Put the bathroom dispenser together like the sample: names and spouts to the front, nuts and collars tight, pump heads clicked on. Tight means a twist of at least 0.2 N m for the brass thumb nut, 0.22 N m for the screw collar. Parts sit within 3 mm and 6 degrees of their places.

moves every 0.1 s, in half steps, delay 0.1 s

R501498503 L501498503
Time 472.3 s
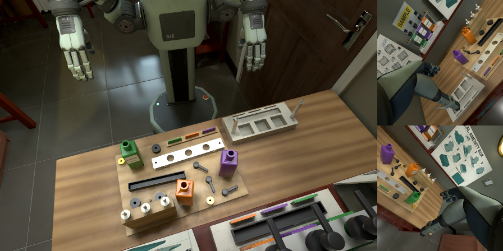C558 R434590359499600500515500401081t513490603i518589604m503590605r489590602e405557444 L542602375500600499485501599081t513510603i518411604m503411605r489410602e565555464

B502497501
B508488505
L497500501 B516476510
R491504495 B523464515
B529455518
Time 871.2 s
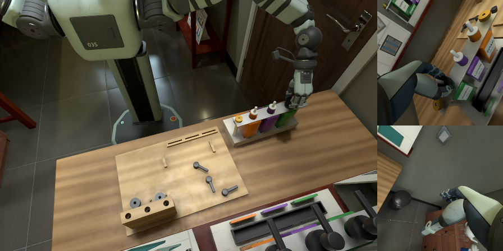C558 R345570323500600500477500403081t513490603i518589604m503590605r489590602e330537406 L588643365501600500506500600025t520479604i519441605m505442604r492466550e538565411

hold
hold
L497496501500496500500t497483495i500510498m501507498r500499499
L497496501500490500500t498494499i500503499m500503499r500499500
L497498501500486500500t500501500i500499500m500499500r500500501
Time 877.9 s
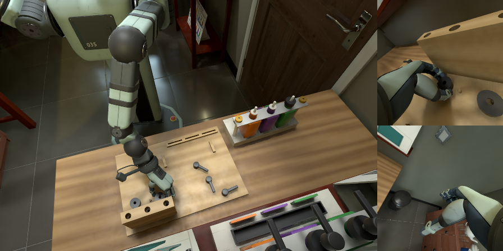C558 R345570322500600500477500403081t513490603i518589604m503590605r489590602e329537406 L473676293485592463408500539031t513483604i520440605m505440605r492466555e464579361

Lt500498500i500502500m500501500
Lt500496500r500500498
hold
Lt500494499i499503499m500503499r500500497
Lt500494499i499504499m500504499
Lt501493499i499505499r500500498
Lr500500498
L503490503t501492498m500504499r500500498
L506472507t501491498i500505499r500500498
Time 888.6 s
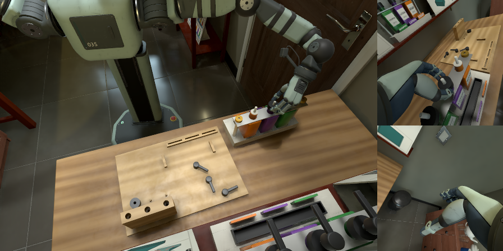C558 R345570323500600500477500403081t513490603i518589604m503590605r489590602e329537406 L571641359463592509524500597032t515485604i520440605m505441605r491464547e545583416

Lt499506500i500493500m500492500r500501504
L497498503t498504500
Lt498501500m500496501r500501504
Lr500501504
Li500499500r500501504
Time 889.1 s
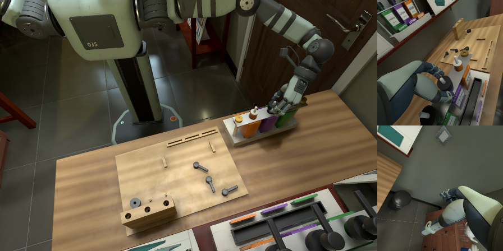C558 R345570323500600500477500403081t513490603i518589604m503590605r489590602e329537406 L571641359463592509524500597044t513490604i520433605m505432605r491465552e545583416

L497498501500494496500
L494498500499484491500r500501502e482446480
L493496502499474487500
L493494506498470484500
L495494507498468482500e453422465
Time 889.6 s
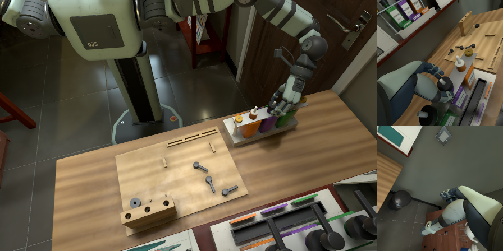C558 R345570323500600500477500403081t513490603i518589604m503590605r489590602e329537406 L571641359468595504511499599045t513489604i520433605m505432606r491466555e542573413

L498496506498468482500
L498498506500468483500
L495498502505454476500
L492500499509434465500
L489498500512420464500
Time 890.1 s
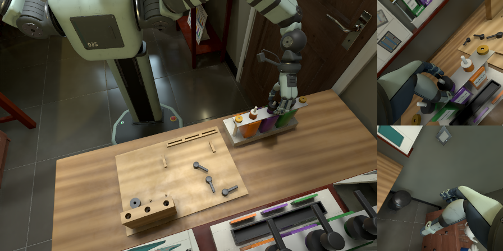C558 R346569323499600500477500403081t513490603i518589604m503590605r489590602e329537406 L571641359490599497469499595045t513489604i520432605m505432606r491467555e522551398

L490498503510408478500
L497498503505400491500t500497500i500503500m500503500
L501502503501394498500t500494500i500506500m500506500
L499502502500406500500t500491500i500509500m500509500
L498500499500444500500t500490500i500505500m500506500
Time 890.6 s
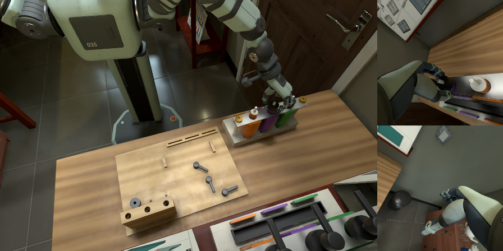C558 R345570322500600500477500403081t513490603i518589604m503590605r489590602e329537406 L571641360500600500411500545037t513486605i520436606m505436606r491467555e500546385

L498500499500480500500t500496500i500506500m500506500
Lt500500499i500502499m500502499
Lt501496499i499504499m500504498r500500499
L499500502t501490498i499505499m500505498r500500497
L499500502500502500500t501488498
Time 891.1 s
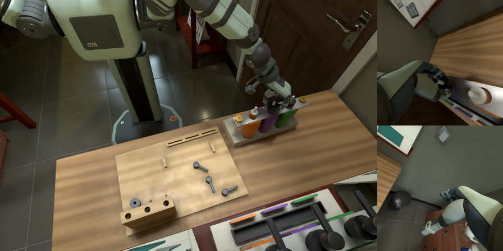C558 R345570323500600500477500403081t513490603i518589604m503590605r489590602e329537406 L571641359500600500405500530029t513482604i520441605m505441605r491466555e495547381

L499500502500532500500i499506499m500506499
L499500502499574502500r500500498
L499502502499602502500r500500498e583496551
L501502503499610502500r500500498
L499500502500610500500m500506498r500500498
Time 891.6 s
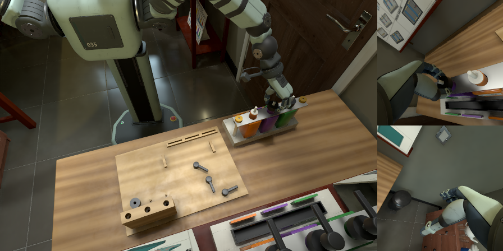C558 R345570323500600500477500403081t513490603i518589604m503590605r489590602e329537406 L571641359500600500434500575028t513481604i520441605m505441606r491466551e505546387

L499500502500610500500
L499500502500610500500r500499498
L499500502499610502500
L497502501499608502500
L497502501497604501500e581596552
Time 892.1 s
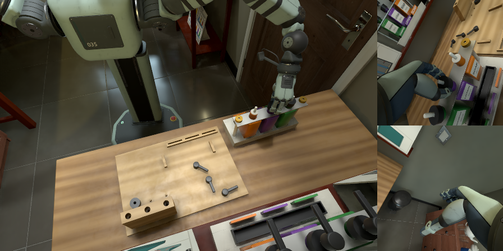C558 R345570323500600500477500403081t513490603i518589604m503590605r489590602e329537406 L571641359500600500535500594028t514482604i520441605m505441605r491466548e532561402

L497502501498594499500t499489498r500499499e575602557
L499500502501582498500e554592549
L501500503501572498500e532572529
L499498502500574500500t499494499i500503500m500503500e514550503
L497498501501586503500t500499500i500501500m500501500
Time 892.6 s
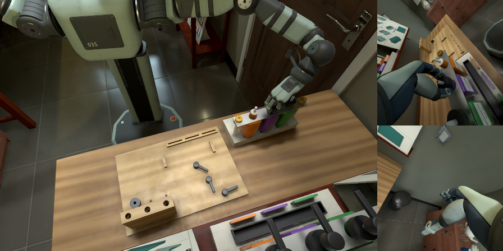C558 R345570323500600500477500403081t513490603i518589604m503590605r489590602e329537406 L571641359502600499590499544028t514482605i520441606m505441605r491465547e544581412

L496498500501574503500t500501500i499500500m500500499r500501501
L496498500499508502500t500501500
L496496500500444500500t499501500i500499500m500499500e503466531
L496498505500420500500t499501500e500456532
L497498503501422498500t500505500i500496500m500495501e492456505
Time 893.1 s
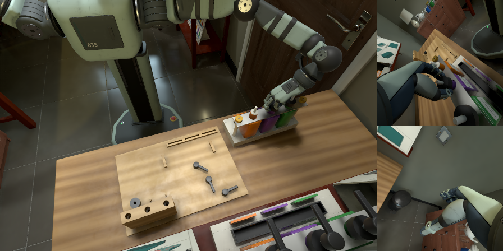C558 R345570323500600500477500403081t513490603i518589604m503590605r489590602e329537406 L571641359501600499588499547032t513484605i520439606m505439605r491466548e544580412

L494498500500428500500t500507500i500491499m500492500r500500503
L493498497499422502500t500505500i500493500r500501505
L496496499499408502500t499502500i500496500
L500496504498398499500m500499500r500500504
L502496507499394497500i500501500
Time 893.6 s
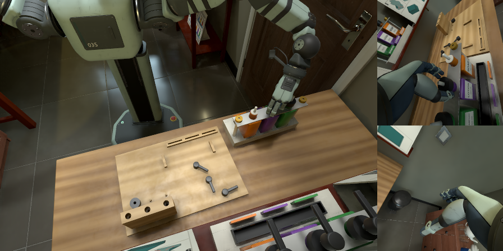C558 R345570322500600500477500403081t513490603i518589604m503590605r489590602e329537406 L570641358500600500530500595045t513490605i520432606m505432605r491466553e532559404

L500498506501392498500r500500502
L499498504501392498500
L497500501500392500500t500496500i500503500m500504500
L497500501500390500500t500493500i500506500m500507500
L497500501501390498500t500490500i500509500m500510500
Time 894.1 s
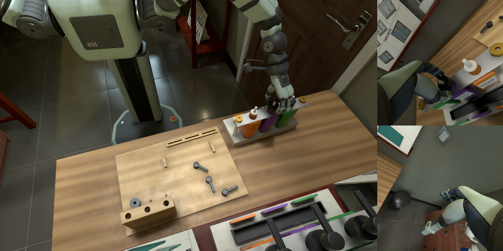C558 R345570322500600500477500403081t513490603i518589604m503590605r489590602e330537406 L571641359500600500437500578039t513486605i520435606m505435605r491466555e510545393

L497498501501392498500t500493500i500506500m500505500
Li500506500m500505500
L498502499500522500500t501497499i500502499m500502499
L501504503501584503500t502493499i499504499m500504499r500500499
L501502503499608502500t503489497i499506498m500505498r500500497
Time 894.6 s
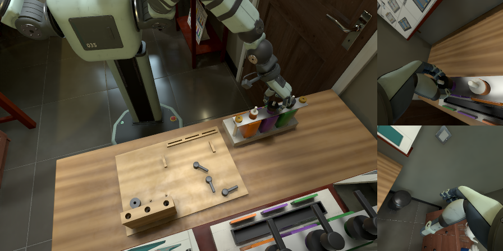C558 R345570322500600500477500403081t513490603i518589604m503590605r489590602e329537406 L570641359501600500418500557029t512482605i520440606m505440605r491466555e501545387

L499502502499612502500t501489497
L498500499500612500500t500488497i500508498m500506498
L498500499500610500500r500500498
L498500499498610499500m500505499r500500498
L497500501497608501500i499507499r500500498
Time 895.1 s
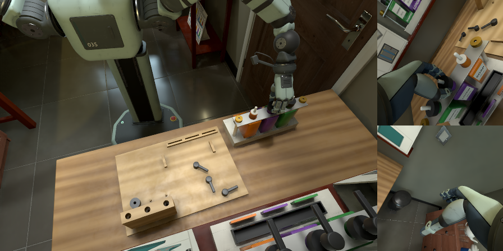C558 R345570322500600500477500403081t513490603i518589604m503590605r489590602e330537406 L571641359501600500502500600027t513481604i520441605m505442605r491466552e524551401

L496500500499604502500
L496500500500598500500i499506499r500499498
L497500501501584498500e555598536
L501500503499574497500e536578529
L499498504500572500500t500492498i500504499m500503499r500500499e520552510
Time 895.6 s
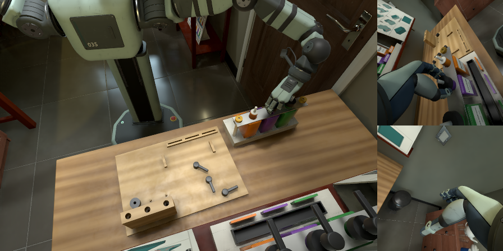C558 R345570323500600500477500403081t513490603i518589604m503590605r489590602e329537406 L571642359502600499582499558027t513482604i520441605m505442605r491465549e543578412

L497498503501584503500t500498500i500501500m500501500r500501500
L493498502501588503500t500501500i500501500m500501500r500500501
L495498502499560502500t500501500i500499500m500499500r500500501
Lt500501500
L495496502500504500500t499501500i500499500m500498500
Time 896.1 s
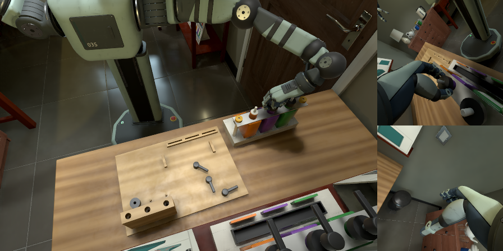C558 R345570322500600500477500403081t513490603i518589604m503590605r489590602e329537406 L571642359500600499600500506031t514484604i520439605m505441605r491466549e543586406

Lt499504500i500496500m500496500
Lt499506500i500493500m500492500r500500502
Lt500505500r500501504
Lt500502500r500501505
L497498501
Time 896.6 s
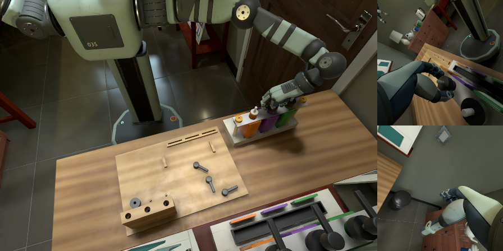C558 R345570322500600500477500403081t513490603i518589604m503590605r489590602e329537406 L571641359500600499600500506044t513489604i520433605m505433605r491467553e543586405

L497498501
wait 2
Lr500500501
hold
L497498503501480498500
L499498504501444498500e509468538
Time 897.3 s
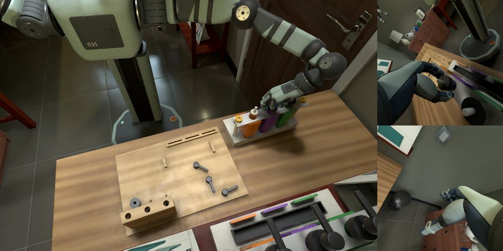C558 R345570322500600500477500403081t513490603i518589604m503590605r489590602e329537406 L571642359500600499600500507044t513489604i520432605m505432605r491467555e543586405

L500496504498418499500e508462546
L499496504498416499500e501462526
L495498502499424502500
L492498499501426503500
L494498500499414502500
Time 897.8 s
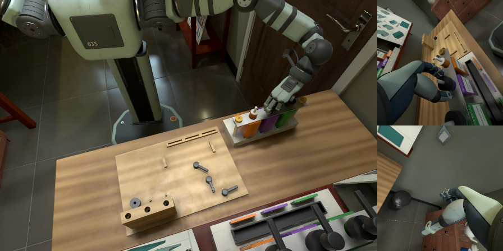C558 R345570323500600500477500403081t513490603i518589604m503590605r489590602e329537406 L571642359501600499574500568044t513489604i520432605m505432605r491467556e543576411

L499496502500402500500
L502496505499394497500
L502498507499392497500
L500500506501390498500
L499500504500390500500t500498500i500502500m500502500
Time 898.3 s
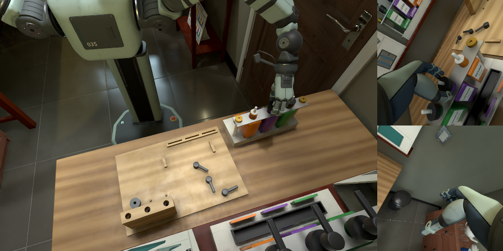C558 R345570323500600500477500403081t513490603i518589604m503590605r489590602e329537406 L571641359500600500482500598044t513489604i520432605m505432605r491467556e522549400

L497500501500392500500t500495500i500505500m500505500
L497500501501392498500t500491500i500509500m500508500
L496500500501390498500t500490500m500510500e404498427
L496498499501404498500t500496500i499502500m500502500r500499499
L498500499500478500500t501493498i499503499m500503498r500500498
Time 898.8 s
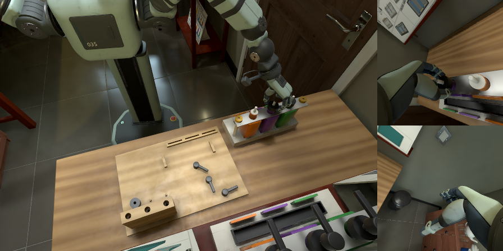C558 R345570322500600500477500403081t513490603i518589604m503590605r489590602e329537406 L571641359500600500413501549029t512482605i520440606m505439606r491467556e504544389

L499500502499558502500t502490498i499504499m500505498r500500497
L502500505499600502500
L503500503500610500500t500491498i500506499m500507498r500500498
L500500500500612500500t499490498i500507499r500500498
L497500497500612500500r500500498
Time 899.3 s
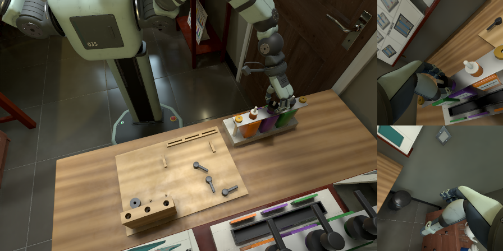C558 R345569323500600500477500403081t513490603i518589604m503590605r489590602e329537406 L571641359501600500463500593028t514480604i520440605m505440605r491466552e517547398

L498498499499612502500i499506499m500506499r500500498
L497500501499610502500
L497500501497608501500t498489498i499505499r500499498
L497500501497606501500
L499502504500594500500e563610541
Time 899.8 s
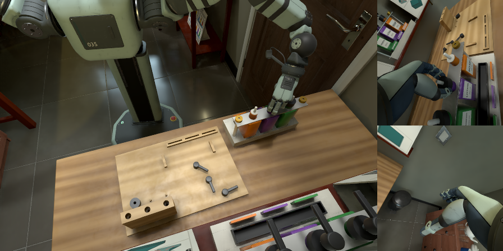C558 R345570323500600500477500403081t513490603i518589604m503590605r489590602e329537406 L570641359500600499549500587028t513481605i520441605m505441605r491466549e534561406

L501500503501580498500i500504499r500499498e543590534
L499498502501574498500t500490498i500503500m500504499r500499499e523564513
L497498501500582500500t500497500i500501500m500502500r501500500e505548482
L495498502499590502500t500501500i499500500m500501500r500501501
L495498502499540502500m500499500
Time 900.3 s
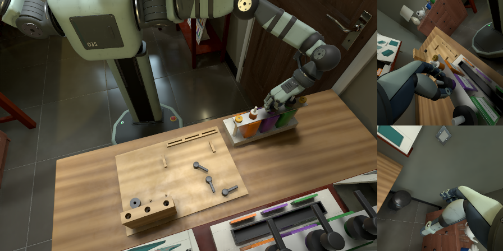C558 R345570323500600500477500403081t513490603i518589604m503590605r489590602e329537406 L571642359501600499598499520029t514482605i520441606m505440606r492465548e543584408

L496498500500466500500t499501500i500499500
L497498501500424500500t499501500m500499500
L497498503500418500500t500503500i500497500m500497500e492456514
L495498502500422500500t500506500i500493500m500494500r500500502
L492498499499418502500i500493500m500494500r500500504
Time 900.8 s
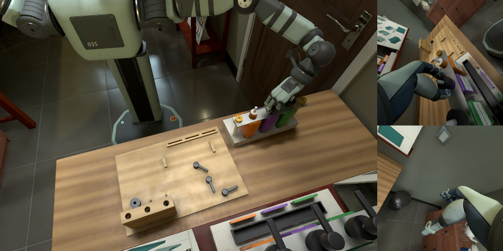C558 R345569323500600500477500403081t513490603i518589604m503590605r489590602e329537406 L571642359501600500575499566037t513486605i520437606m505436606r491466549e542575411

L496496499499406502500r500501505
L501496503498398499500r500500504
L502496507499392497500r500500503
L500498506501392498500
L499498504500392500500
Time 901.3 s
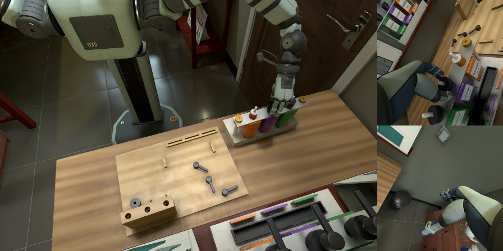C558 R345570323500600500477500403081t513490603i518589604m503590605r489590602e329537406 L571641359500600500503500600044t513489605i520432606m505433606r491466555e528555404

L499500502500392500500t500496500i500503500m500504500r500500501
L497500501501390498500t500492500i500507500m500507500
L496500500501390498500t500489500i500510500m500510500
L496498500501390498500t500495500i500506500m500506500
L498498499501410498500t500495500i500506500m500501500
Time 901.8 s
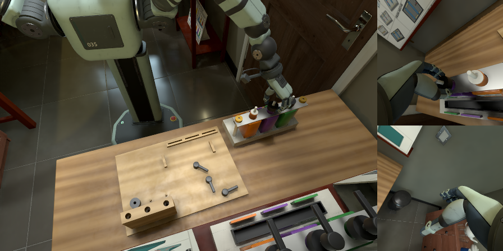C558 R345570322500600500477500403081t513490603i518589604m503590605r489590602e329537406 L571641359500600500413500550030t512482605i520440606m505440606r491466556e503544388

L498500499500452500500t501496499i500502500m500503499
L499500502t502491498i499504499m500505498r500500498
Lm500506498
L499500502500500500500r500500497
hold
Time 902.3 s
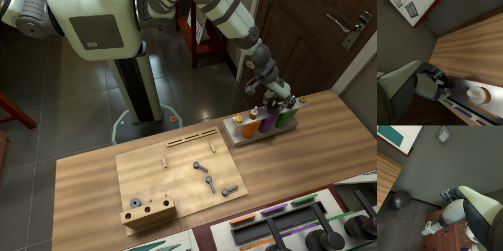C558 R345570323500600500477500403081t513490603i518589604m503590605r489590602e329537406 L571642359500600500405500530028t512481605i520440606m505440606r491466554e498545385

Lr500500498
L499498502500520500500r500500498
L499500504500562500500
L500500504499596502500r500500498
L500500504499608502500t500491498i500505499r500500498
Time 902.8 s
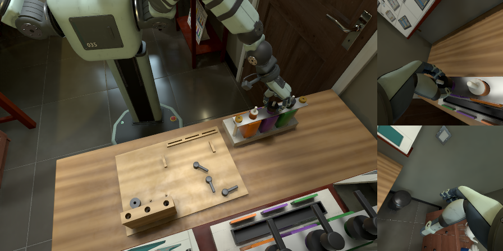C558 R345570322500600500477500403081t513490603i518589604m503590605r489590602e329537406 L570642359500600500422500563028t514481605i520440606m505440606r491466551e506544391

L499500502500610500500r500499498
L499498502500612500500t499489497i499506498m500506498r500499498
L498498499500612500500
L498498499498612499500i499506499r500499498
L497498501497610501500
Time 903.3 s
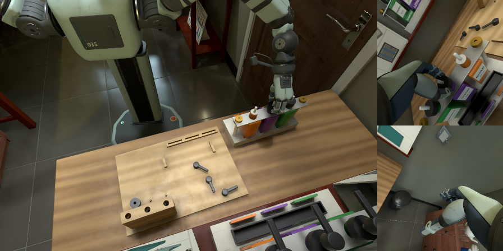C558 R345570322500600500477500403081t513490603i518589604m503590605r489590602e329537406 L571642359501600500501500600028t514481604i520441605m505441605r491465548e524550402

L497498501499606502500r500499499
L497500503500600500500
L499500504501588498500e558606533
L500498504501576498500e539580528
L501496503500576500500t500493499i500503499m500503499e519556507
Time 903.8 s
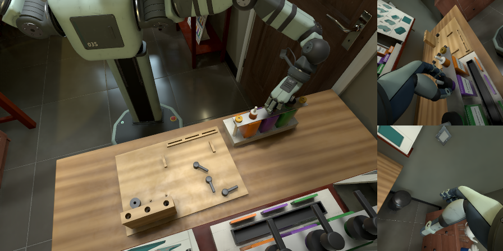C558 R345570323500600500477500403081t513490603i518589604m503590605r489590602e329537406 L571642359502600499582499557027t513481604i520441605m505441605r491464547e543578412

L497496503500588500500t500499500i500501500m500501500
L495496502499576502500t500501500i499500500m500499500
L496496500499512502500i500499500
L496496500500446500500t499501500m500499500
L497498503501418498500t499501500i500499500m500499500
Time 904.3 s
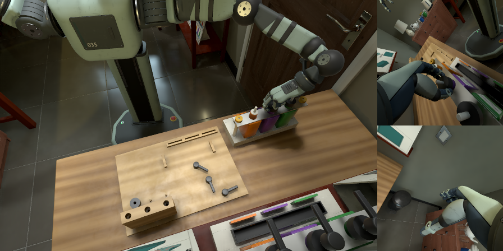C558 R345570322500600500477500403081t513490603i518589604m503590605r489590602e329537406 L571642359501600499594499534031t513483604i520439605m505440605r491464547e544583411

L494498504500420500500t500504500i500496500m500496500e487446506
L492498499499422502500t500506500i500493500m500493500r500501503
L493498497499412502500t500505500r500502505
L498496499500398500500r500502506
L502494505499390497500r500501505
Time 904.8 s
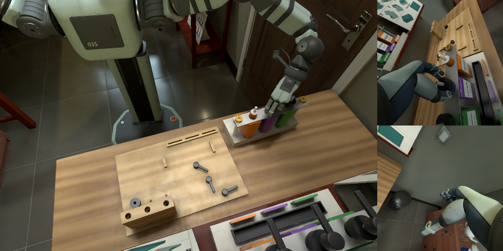C558 R345570322500600500477500403081t513490603i518589604m503590605r489590602e329537406 L570642358500600500542500591044t513489604i520433605m505433605r491466551e534562406

L502496507499390497500r500500504
L500500506501390498500
L499500504500390500500t500498500i500502500m501502500
L497500501500392500500t500494500i500505500m501505500
L497500501501392498500t500491500i500508500m500508500
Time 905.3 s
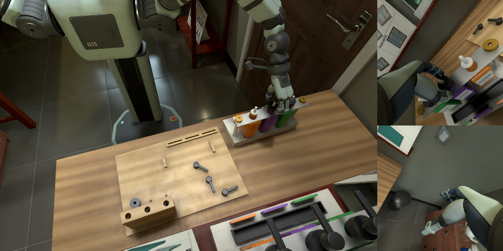C558 R345570323500600500477500403081t513490603i518589604m503590605r489590602e329537406 L571642360500600500447500585040t513487604i520434606m505434605r491466555e514545397

L497500501501392498500t500490500i500508500m500505500
L496498500501400498500t500496500m500505500
L497498501500470500500t500501500i500501500m500501500e472506472
L500500500500550500500t501496499i499503499m500503499
L501502503499598502500t502491498i499505499m500505498r500500498
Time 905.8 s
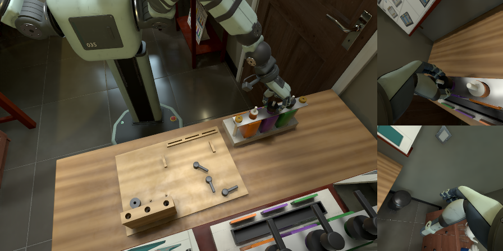C558 R345570322500600500477500403081t513490603i518589604m503590605r489590602e329537406 L570642359500600500412500548031t512482605i520439606m505439606r491466555e501544387

L501500503499610502500t501489498i499507499m500506498
L499500502499610502500t500490498r500500498
L498500499500612500500t498489498i499507499m500506499r500500498
L498500499498612499500i499507498r500500498
L498500499497612501500r500500498
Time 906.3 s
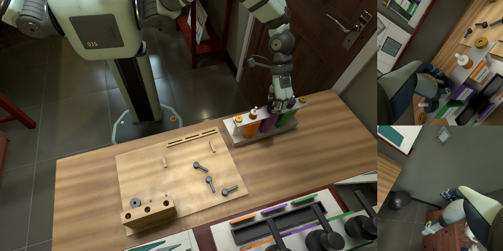C558 R345570322500600500477500403081t513490603i518589604m503590605r489590602e329537406 L571642359501600500500500600028t513481605i520441606m505441605r491466552e526552402

L497500501499608502500m500505498r500500498
L497500501500604500500
L497500503500594500500i500505499r500500498
L500500504501582498500e548596536
L501498503499574497500t500490498i500504499m500504499r500500498e526566521
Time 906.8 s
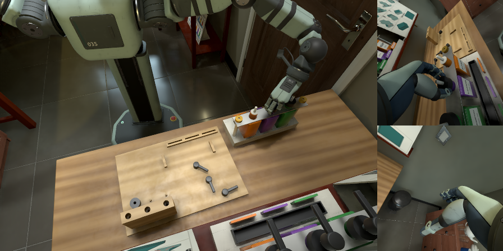C558 R345570323500600500477500403081t513490603i518589604m503590605r489590602e329537406 L571642359501600500574499568028t513482605i520441605m505441605r491466550e541572409

L497496501499582502500t500496500i499502500m500502500r500499500e509548493
L495496502501594503500t500501500i499500500m500501500r500500501
L493498502501574503500m500500499
L494498500t499501500i500500499m500499500
L495496502500508500500t499501500i500499500
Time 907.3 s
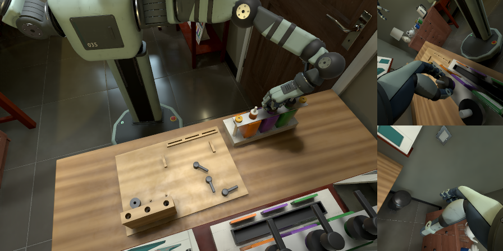C558 R345570322500600500477500403081t513490603i518589604m503590605r489590602e329537406 L571642359500600499600500507031t513484605i520440605m505440605r491466550e543586406

Lt499502500i500498500m500497500
Lt499506499i500494500m500494500r500500501
Li500494500m500493500r500500503
Lt500504500i500495500r500500504
L497498501t500501500r500500504
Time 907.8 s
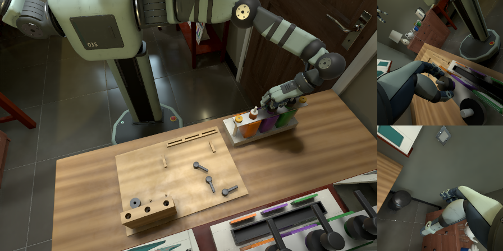C558 R345570322500600500477500403081t513490603i518589604m503590605r489590602e329537406 L571642359500600499600500506043t512489604i520434605m505433605r491466552e543586406

L499498502498486499500
L499498502498452499500
L499498502500424500500r500500501
L497498501500416500500e498460527
L496500500500420500500
